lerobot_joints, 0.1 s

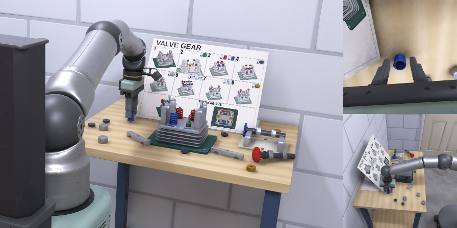R joints -9 67 -4 42 4 71 96, 753 95 29, 0 0 -100, -100 -1 0, 40. Torso joints 517. Camera -808 -461 545, 92 24 -29, 28 -96 8
{"j1.pos": -9.1, "j2.pos": 67.1, "j3.pos": -4.4, "j4.pos": 41.7, "j5.pos": 4.3, "j6.pos": 71.1, "j7.pos": 95.7, "grip.pos": 36, "t1.pos": 517.4}

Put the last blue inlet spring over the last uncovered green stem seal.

{"j1.pos": -9.1, "j2.pos": 67.1, "j3.pos": -4.4, "j4.pos": 41.6, "j5.pos": 4.3, "j6.pos": 71.1, "j7.pos": 95.7, "grip.pos": 0, "t1.pos": 517.4}
